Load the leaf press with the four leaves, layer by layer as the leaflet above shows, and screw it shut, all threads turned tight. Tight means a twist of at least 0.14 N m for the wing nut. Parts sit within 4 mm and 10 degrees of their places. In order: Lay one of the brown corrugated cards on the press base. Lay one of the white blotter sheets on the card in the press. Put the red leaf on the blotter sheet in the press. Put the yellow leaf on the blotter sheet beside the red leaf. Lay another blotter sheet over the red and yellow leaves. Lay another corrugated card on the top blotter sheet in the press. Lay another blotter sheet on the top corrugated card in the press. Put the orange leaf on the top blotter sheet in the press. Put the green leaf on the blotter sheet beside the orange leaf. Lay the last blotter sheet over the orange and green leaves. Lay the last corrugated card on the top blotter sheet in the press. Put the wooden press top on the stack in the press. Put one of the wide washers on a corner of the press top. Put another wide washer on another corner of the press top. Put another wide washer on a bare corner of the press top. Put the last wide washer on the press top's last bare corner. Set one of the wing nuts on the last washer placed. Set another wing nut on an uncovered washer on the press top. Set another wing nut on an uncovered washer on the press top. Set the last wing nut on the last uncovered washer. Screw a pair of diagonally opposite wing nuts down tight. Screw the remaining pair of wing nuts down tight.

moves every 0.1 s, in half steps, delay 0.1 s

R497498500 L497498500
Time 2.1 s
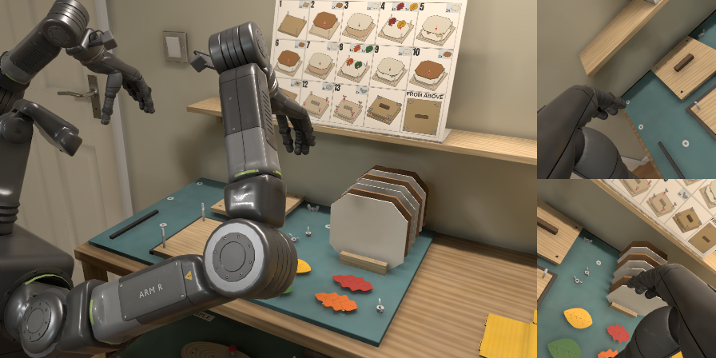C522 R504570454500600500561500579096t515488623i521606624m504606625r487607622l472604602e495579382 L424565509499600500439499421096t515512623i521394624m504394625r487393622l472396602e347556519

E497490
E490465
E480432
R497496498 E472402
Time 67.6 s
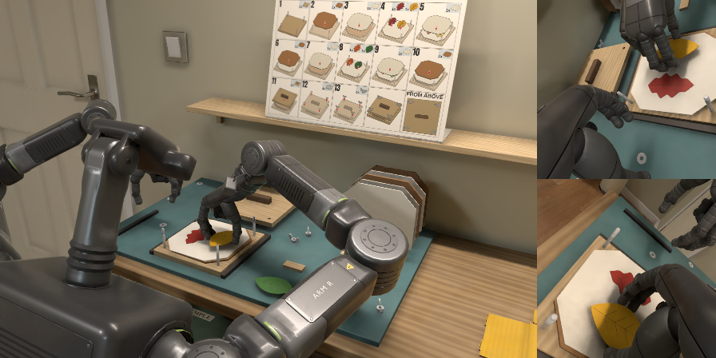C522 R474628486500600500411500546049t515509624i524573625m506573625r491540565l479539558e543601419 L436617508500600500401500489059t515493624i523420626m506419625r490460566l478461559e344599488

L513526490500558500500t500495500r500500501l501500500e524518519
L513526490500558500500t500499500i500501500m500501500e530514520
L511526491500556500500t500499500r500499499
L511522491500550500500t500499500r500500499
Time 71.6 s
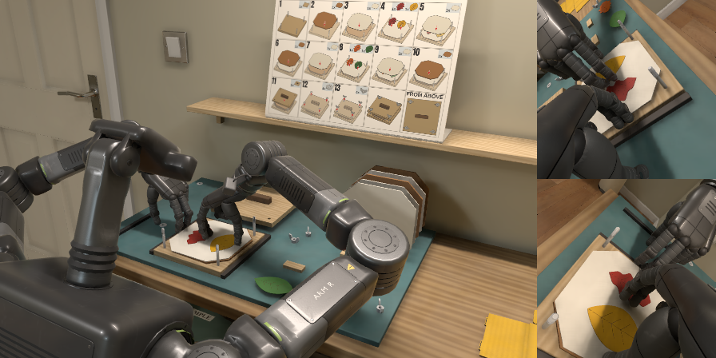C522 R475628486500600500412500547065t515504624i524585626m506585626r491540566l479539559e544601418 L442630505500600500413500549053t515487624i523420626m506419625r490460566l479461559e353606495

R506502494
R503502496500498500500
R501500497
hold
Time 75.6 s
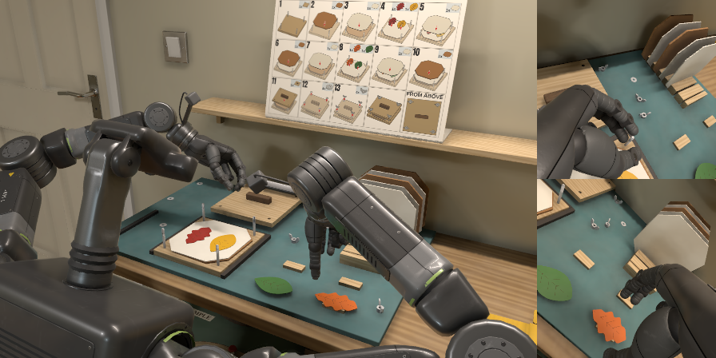C522 R524610432499600500534500594063t515508624i524585626m506586625r491540566l479539559e561595352 L484603499546560435435474429012t515467625i524440625m506440626r490460566l479461559e370587495

L557490491473460501500
L564500491485466497500
L580508492501478490500
L593518494515490487500e569480496
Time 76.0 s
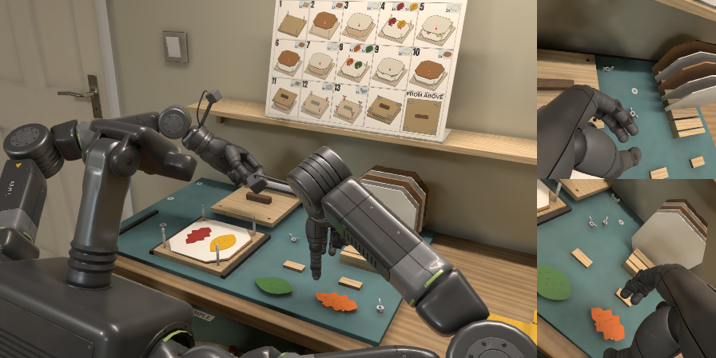C522 R524610432500600500534500594063t515508624i524585626m506586625r491540566l479539559e561594352 L499602498562552442452466419012t515467625i524440625m506440626r490460566l479461559e379581494

L600524494525496484500e581482493
L604526494529498482500e585484489
L601528496530500483500
L592522496528500484500
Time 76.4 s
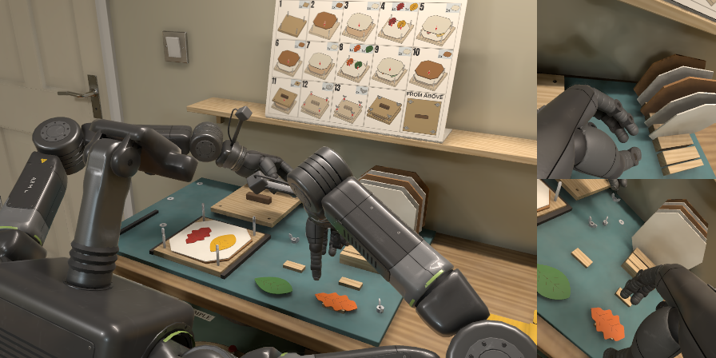C522 R524610432500600500534500594063t515508624i524585626m506586625r491540566l479539559e561595352 L521608498569554452451487414012t515467625i524440625m506440626r490460566l479461559e396578492

L569516496521500488500
L542510497513498490500
L517502502506498494500
L503498501
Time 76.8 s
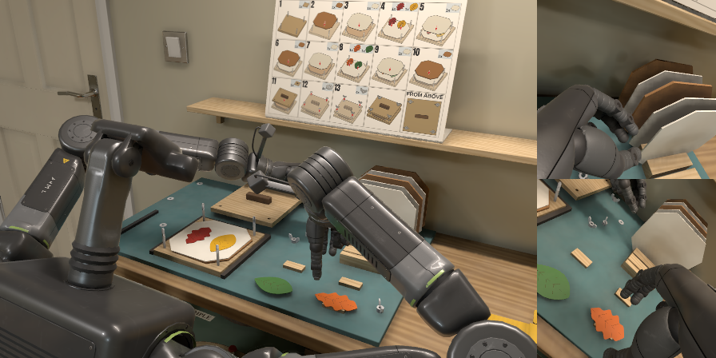C522 R524610432500600500534500594063t515508624i524585626m506586625r491540566l479539559e561594352 L532611497573554458450500413012t515467625i524440625m506440626r490460566l479461559e406576488

L497498499
hold
hold
hold
R496498500 L496498500
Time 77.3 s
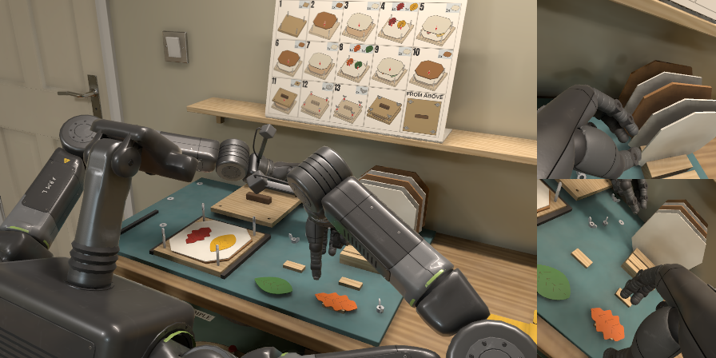C522 R524610432500600500533500594063t515508624i524585626m506586625r491540566l479539559e561594352 L532611497573554458450500413012t515467625i524440625m506440626r490460566l479461559e406576488

L494498501
R496498500
hold
hold
L504500495
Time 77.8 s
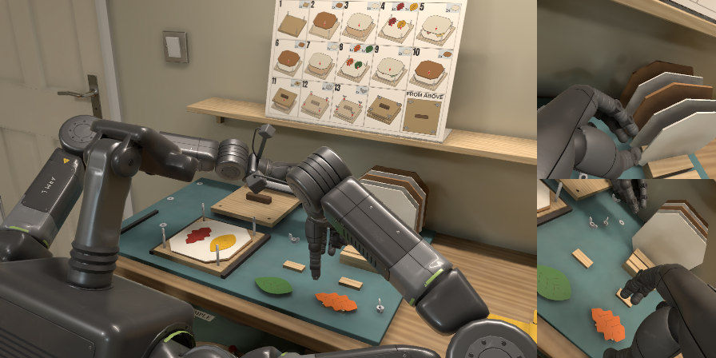C522 R524610432500600500534500594063t515508624i524585626m506586625r491540566l479539559e561594353 L532611498573554458450500413012t515467625i524440625m506440626r490460566l479461559e406576489

L509502492
L518506487
L523506487e528516500
L526508485e531520501
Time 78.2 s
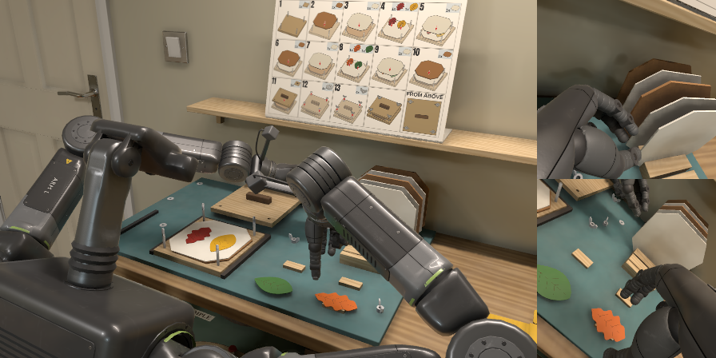C522 R524610432500600500533500594063t515508624i524585626m506586625r491540566l479539559e561594353 L535612496573554458450500413012t515467625i524440625m506440626r490460566l479461559e410577488

L524506486
L523502485502500499500
L519502485
L516502488
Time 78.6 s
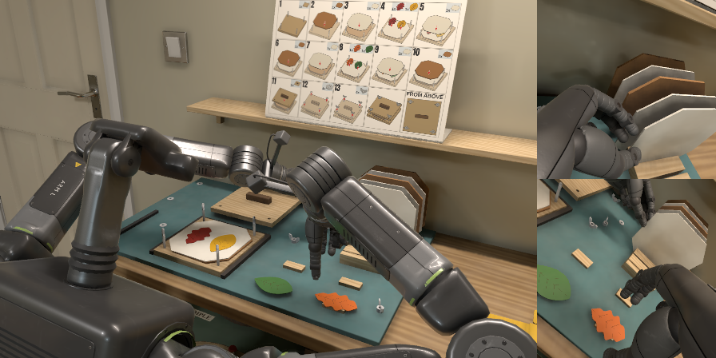C522 R524610432500600500534500594063t515508624i524585626m506586625r491540566l479539559e561594353 L540614493573555458450500413012t515467625i524440625m506440626r490460566l479461559e415579487

L509500492
L504500495
Lm500499500
hold
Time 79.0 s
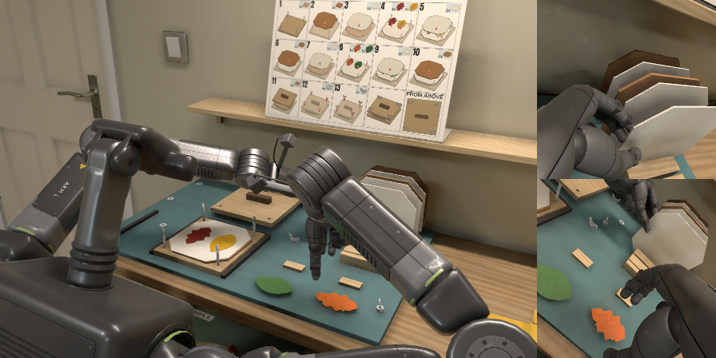C522 R524610432500600500534500594063t515508624i524585626m506586625r491540566l479539559e561594353 L543614492573555459450500413011t515467625i524440625m506441625r490460566l479461559e417579486

hold
Lt500494499i500503500m500504500
Lt500494500
Lt500495500i500504500m500505500
Lt500496500i500504500m500505500
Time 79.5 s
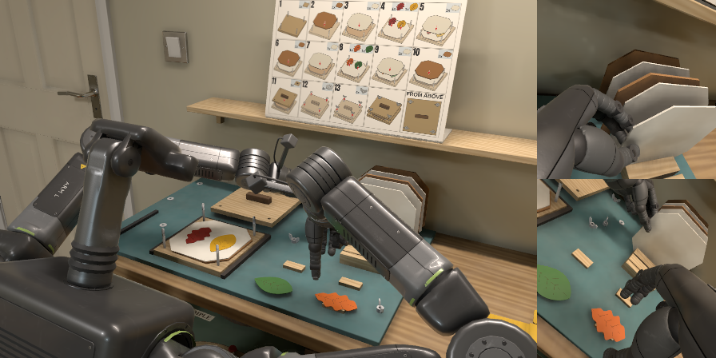C522 R524610432500600500534500594063t515508624i524585626m506586625r491540566l479539559e561594353 L543614492573555459450500413003t515461625i524443625m506445625r490460566l479461559e417579486

Lt500495500i500504500m500505500
Lt500499500i500504501m500499500
Li500504500m500499499
Lt501493498i499501499m500505498
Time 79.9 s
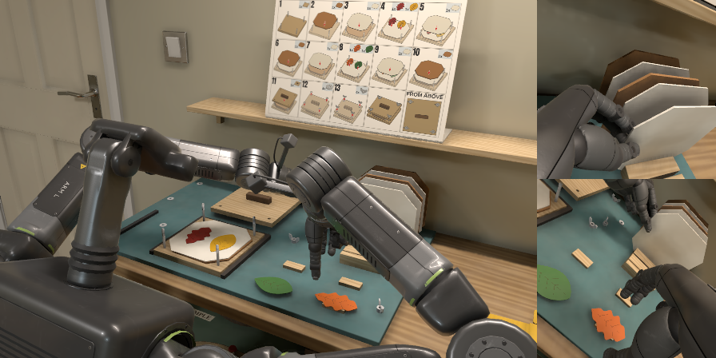C522 R524610432500600500534500594063t515508624i524585626m506586625r491540566l479539559e561594353 L543614492573555459450500413000t515461625i524447626m506445626r490460566l479461559e417579486

Lt502484494i499504497m500508497r500500498l500500498
Lt502478491i498507496m499511495r500500497
L493494499t502478491i498509496r500500497l500500497
L488488502t502480492r500500497
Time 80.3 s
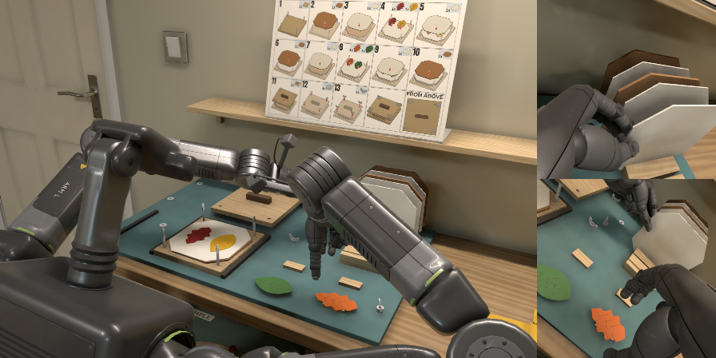C522 R524610432500600500534500594063t515508624i524585626m506586625r491540566l479539559e561594353 L543614492573555459450500413000t515458624i524446625m506447626r490460563l479461557e417579486

L475478509r500500497l501499498
L464472518r500500497l501499498
L445466529r500500497l500499498e451492514
L429468538e436498520
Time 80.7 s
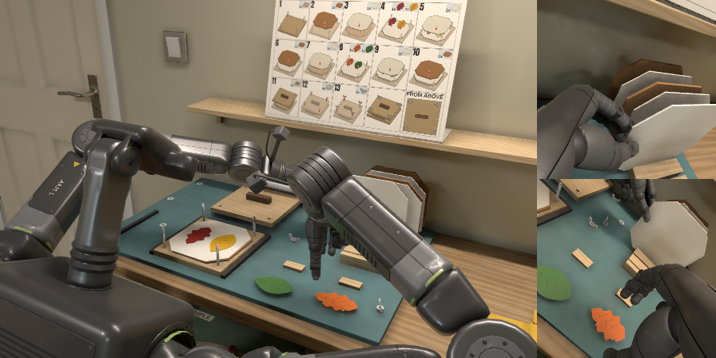C522 R524610432500600500533500594063t515508624i524585626m506586625r491540566l479539559e561594353 L536609496573555459450500413000t515458624i524446625m506447625r490460559l479460554e410577488

L414470544r500499498l500500498
L408474549498500501500
L407470550495500503500r500499498l500499498
L405462551491500505500
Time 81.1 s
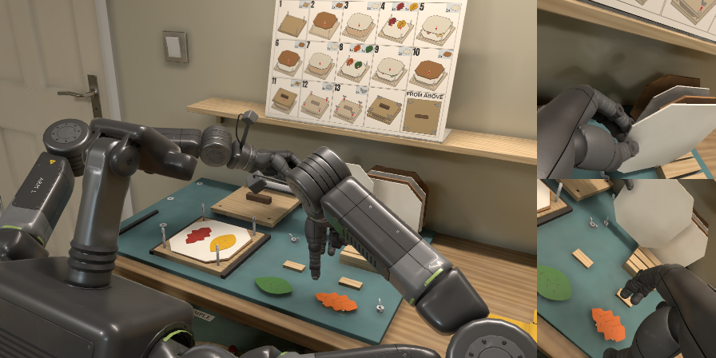C522 R524610432500600500533500594063t515508624i524585626m506586625r491540566l479539559e561594352 L518603506573555458451499413000t515459624i524446625m506447625r491459557l479459552e392581494

R497496499 L411460541484500509500e439516509
L415462529477500515500m499511495r499498499e455506502
L425468510467500523500
L433480494459498530500
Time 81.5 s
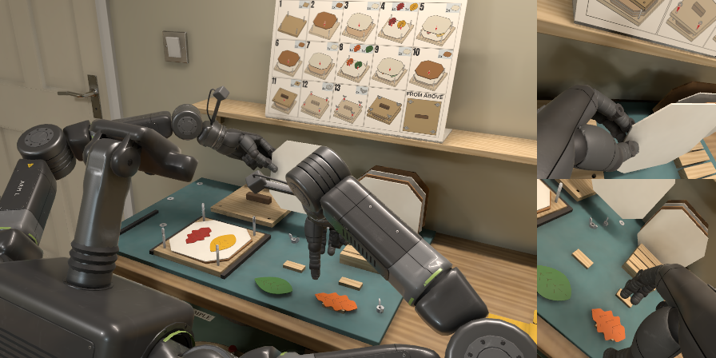C522 R524610432500600500534500594063t515508624i524585626m506586625r491540566l479539559e561594353 L500597512567554449453479415000t515459624i524446625m506447626r490458556l478458551e381583495

L442486482456498532500
L443490477453498535500
L443494477453498535500
L442498478453496535500e509488495
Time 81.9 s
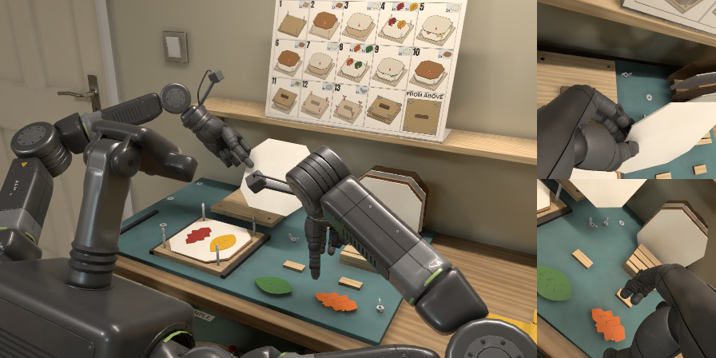C522 R524610432500600500534500594063t515508624i524585626m506586625r491540566l479539559e561594353 L487594508555550433463443427000t515459624i524446625m506448626r490457556l478458551e380581494

L442506482455494534500e507490496
L441512485458494535500
L441524489461494536500
L439528493462492535500
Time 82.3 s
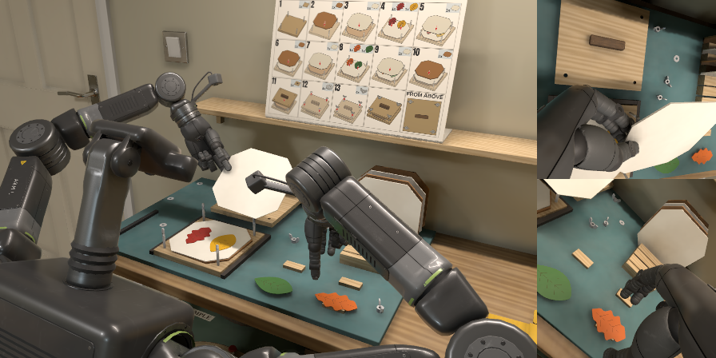C522 R524610432500600500534500594063t515508624i524585626m506586625r491540566l479539559e561594353 L475596504547539421483416448000t515459624i524446625m506448626r490457556l478458551e380580493

L439530493464490534500
L438530491464492534500
L441528492466492533500e493510504
L441528494468492532500t502480492m499511494e494510506
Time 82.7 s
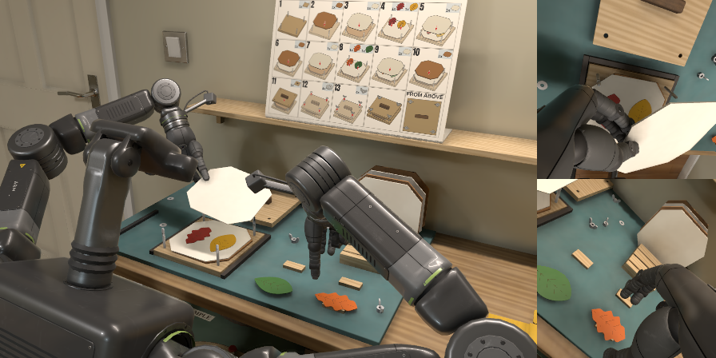C522 R524610432500600500533500594063t515508624i524585626m506586625r491540566l479539559e561594353 L462602502544529415508404471000t515459624i524446625m506448626r490457556l478458551e377583494

L453520494474494526500e492510502
L465516495479496519500
L479508496488498511500
L492504498496500505500
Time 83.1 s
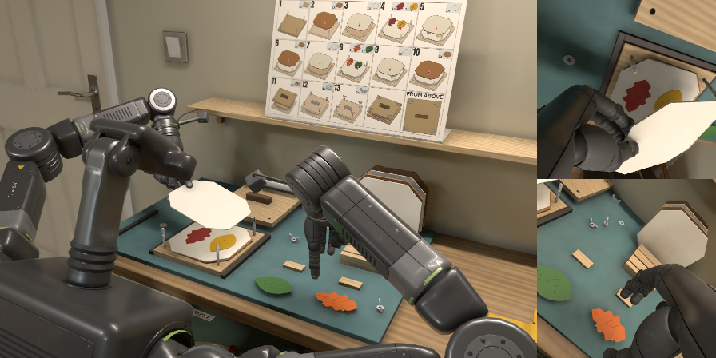C522 R524610432500600500533500594063t515508624i524585626m506586625r491540566l479539559e561594353 L455606501544522413522403487000t515459625i523446625m504448625r490457556l478458551e375584495

hold
hold
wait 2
Lt501480492m501511494
L497500499
